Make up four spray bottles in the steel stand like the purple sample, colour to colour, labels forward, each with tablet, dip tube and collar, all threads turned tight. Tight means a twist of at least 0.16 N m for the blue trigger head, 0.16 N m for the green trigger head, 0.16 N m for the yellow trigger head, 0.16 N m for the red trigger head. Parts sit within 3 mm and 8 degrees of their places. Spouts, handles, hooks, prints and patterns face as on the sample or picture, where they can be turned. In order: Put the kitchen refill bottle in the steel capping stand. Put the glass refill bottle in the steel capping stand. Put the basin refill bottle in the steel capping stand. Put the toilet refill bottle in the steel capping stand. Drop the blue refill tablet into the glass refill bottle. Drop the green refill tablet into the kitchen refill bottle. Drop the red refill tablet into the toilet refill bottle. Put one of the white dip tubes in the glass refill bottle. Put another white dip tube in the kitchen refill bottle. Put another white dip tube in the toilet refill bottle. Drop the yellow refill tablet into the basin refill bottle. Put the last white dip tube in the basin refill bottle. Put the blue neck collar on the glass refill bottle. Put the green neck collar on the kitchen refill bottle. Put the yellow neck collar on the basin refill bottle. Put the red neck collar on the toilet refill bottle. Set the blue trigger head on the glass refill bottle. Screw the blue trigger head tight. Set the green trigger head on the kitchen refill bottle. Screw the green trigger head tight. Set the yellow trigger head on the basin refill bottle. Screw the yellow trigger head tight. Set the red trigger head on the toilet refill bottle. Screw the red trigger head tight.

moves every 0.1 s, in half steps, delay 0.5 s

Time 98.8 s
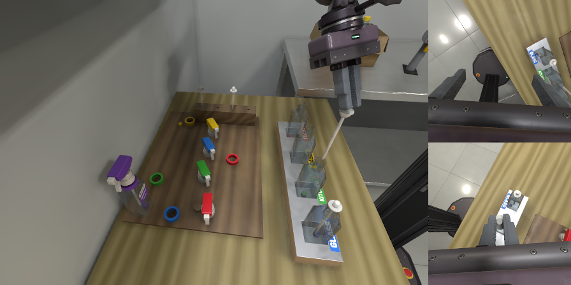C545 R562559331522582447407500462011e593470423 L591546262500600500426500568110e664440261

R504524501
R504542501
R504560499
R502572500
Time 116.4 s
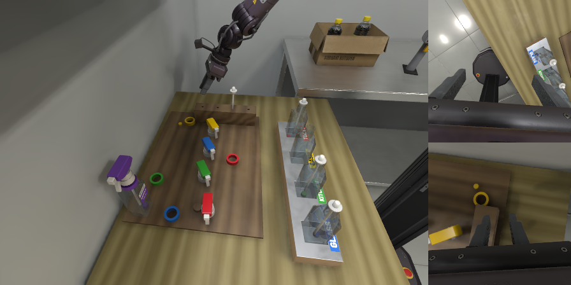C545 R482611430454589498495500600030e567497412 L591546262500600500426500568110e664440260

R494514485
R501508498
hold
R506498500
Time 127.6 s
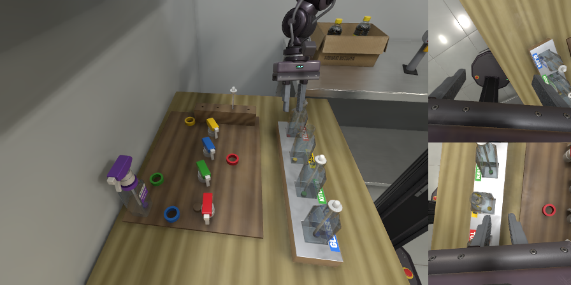C545 R550591376500589454400500500028e608478425 L591561262500600500426500568110e664455261

R440492581494524501500
R440498581495522503500
R441506579493520504500
R450516564495516503500
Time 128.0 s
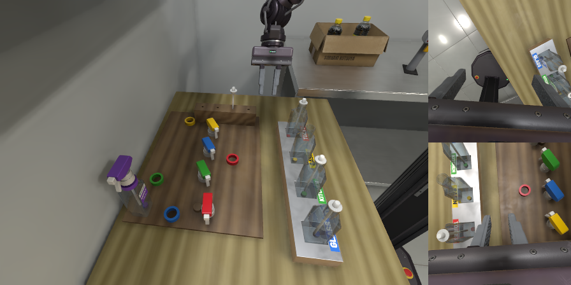C545 R536588394491586449401500517028e608482426 L591561262500600500426500568110e664455261

R461524549499510502500
R478528528
R494524510
R502512501
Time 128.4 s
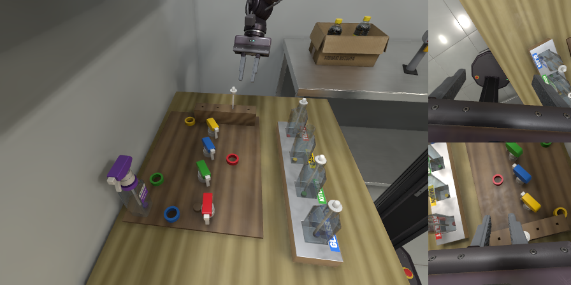C545 R522588413481583447406500534028e602488428 L591561262500600500426500568110e664455261

hold
hold
R504498499
R504500499
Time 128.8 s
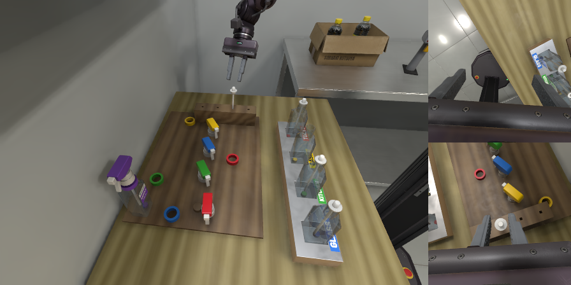C545 R516594420479582447407500538028e597494428 L590561262500600500426500568110e664455261

R504506499e497514503
R504512501
R504516501
R504520499500502500500
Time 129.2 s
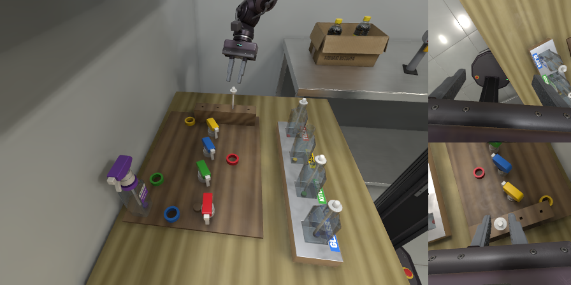C545 R516594420478582447407500538028e597494428 L591561262500600500426500568110e664455261

R502520500
R502516501
R504508501
hold
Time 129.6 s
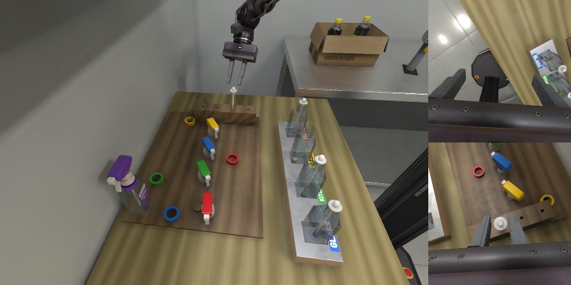C545 R516597420478582447407500538028e596497429 L591561262500600500426500568110e664455261

hold
hold
R502498500500500500481
R502498500
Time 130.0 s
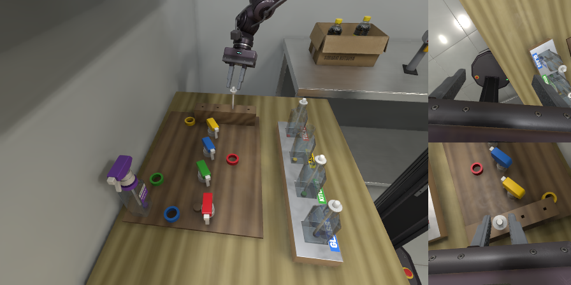C545 R516601420478582447408500539028e595499429 L591561262500600500426500568110e664455261

hold
hold
hold
hold
hold
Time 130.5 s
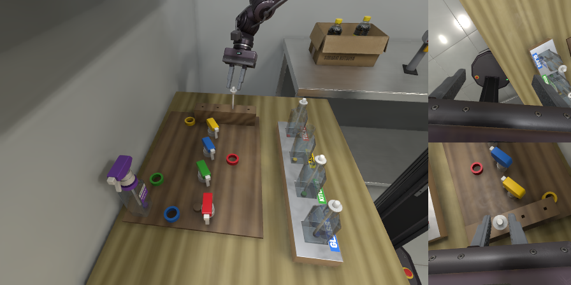C545 R516601420478582447408500539028e595499429 L591561262500600500426500568110e664455261

hold
hold
hold
R504482499500500500496
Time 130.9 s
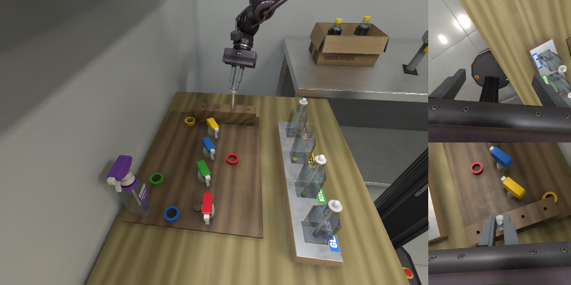C545 R516601420478582447408500539011e595499429 L591561262500600500426500568110e664455261

R504466499
R504452501
R504446501
R504444501
R505444495498498500500
R516444473498494500500
R529446449500490500500e528468495
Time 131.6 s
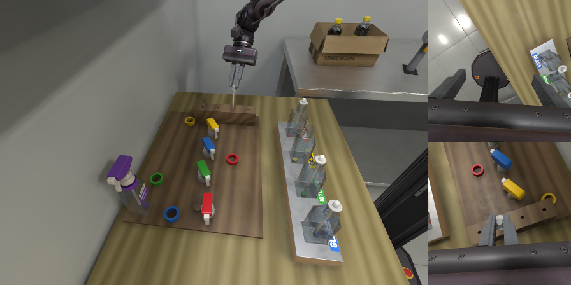C545 R516596420478582447408500539011e597495428 L591561262500600500426500568110e664455261

R536448429500482500500
R541452416500474500500
R542456411500470500500
R539460410498468500500
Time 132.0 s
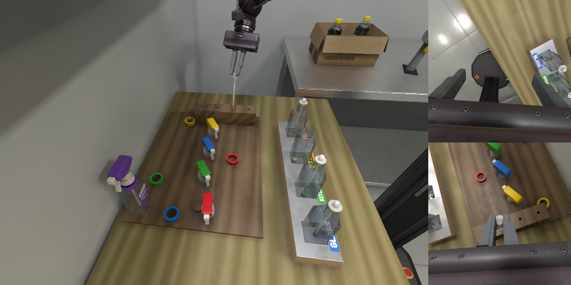C545 R517584419478582447407500538011e601488427 L591561262500600500426500568110e664455261

R542462411498468500500
R546462412498468500500e503478487
R553462415498468499500e505480488
R560462419500468500500e507480488
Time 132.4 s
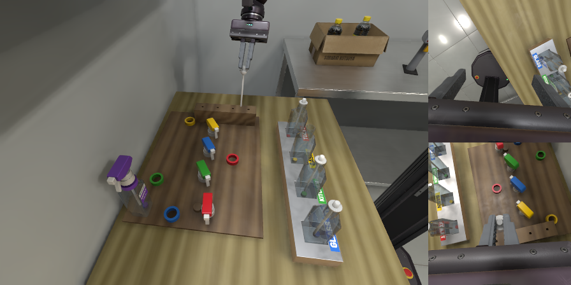C545 R524573402487582445403500523011e607479425 L591561262500600500426500568110e664455261

R568464425500470500500e514482490
R576466431500470498500e519500503
R585470445498470500500e529522517
R591478459498472500500e533532525
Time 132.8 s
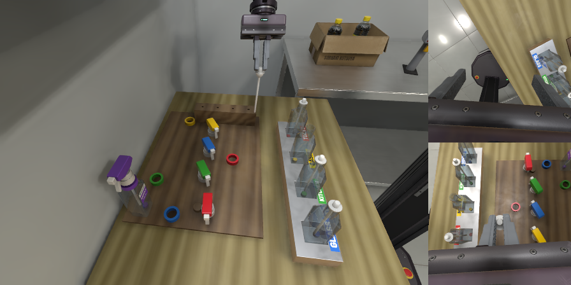C545 R533565382501582443400500498011e609473421 L590561262501600500426500568110e664455261

R584488475500480498500e532538527
R571500488500488498500e528548528
R544512495e514544523
R518520499e495528514
